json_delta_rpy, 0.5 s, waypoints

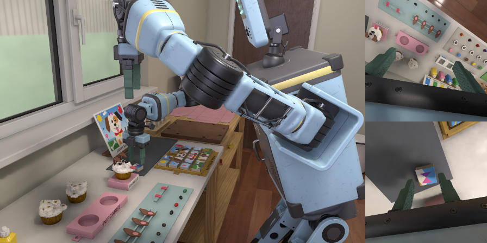R 566 -204 46, 0 -1 -100, -87 50 0, 46. L 504 203 437, 0 0 -100, 0 100 0, 110. Base. Camera 365 1017 605, 1 -95 -30, -100 -1 2

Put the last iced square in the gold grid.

{"right": {"position": {"x": -0.9, "y": 0.2, "z": -15.9}, "rotation": {"roll": 0.1, "pitch": -0.3, "yaw": -0.1}}, "left": {"position": {"x": -0.2, "y": -0.3, "z": 0.1}}}
